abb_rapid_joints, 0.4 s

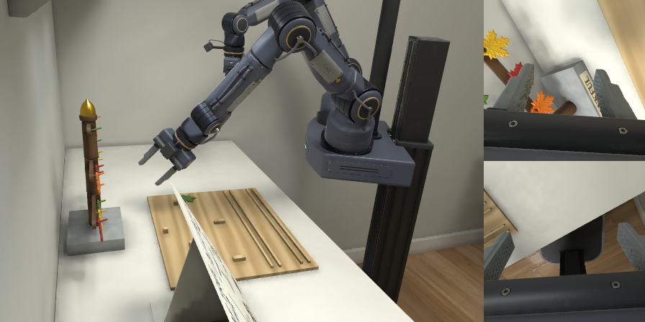R joints -30 37 4 89 -21 67 44, 446 4 286, 0 0 -100, 0 -100 0, 110. L joints 31 43 10 97 31 -8 9, 605 376 126, 67 3 -74, -72 26 -64, 63. Torso joints 574. Base. Camera 252 1440 591, 9 -93 -36, -99 -12 6
T_ROB_R: MoveAbsJ [-30.0,37.3,4.2,88.8,-21.0,66.9,44.2], vmax, fine, tool0;
T_ROB_R: g_MoveTo 110.0;
T_ROB_L: MoveAbsJ [31.2,43.4,10.3,97.1,30.6,-8.1,9.0], vmax, fine, tool0;
T_ROB_L: g_MoveTo 62.7;
Set_torso [574.2];
Set_base [0.0,0.0,0.0];

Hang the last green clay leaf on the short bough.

T_ROB_L: MoveAbsJ [7.9,44.7,-18.8,94.3,34.9,11.9,11.3], vmax, fine, tool0;
